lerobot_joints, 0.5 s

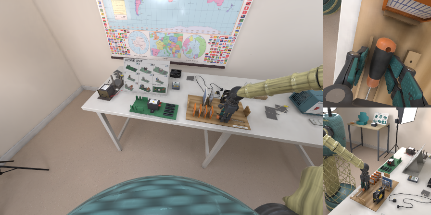R joints 126 52 15 101 -71 -45 -48, 682 -500 32, 0 -1 -100, 96 -27 0, 46. Torso joints 801. Camera 131 -6 731, 70 -4 -72, -5 -100 0
{"j1.pos": 126.4, "j2.pos": 51.5, "j3.pos": 15.5, "j4.pos": 101.3, "j5.pos": -70.8, "j6.pos": -45.0, "j7.pos": -47.6, "grip.pos": 41, "t1.pos": 801.4}

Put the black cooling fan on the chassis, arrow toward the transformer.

{"j1.pos": 128.3, "j2.pos": 51.7, "j3.pos": 15.0, "j4.pos": 101.8, "j5.pos": -70.3, "j6.pos": -46.2, "j7.pos": -48.0, "grip.pos": 41, "t1.pos": 801.5}
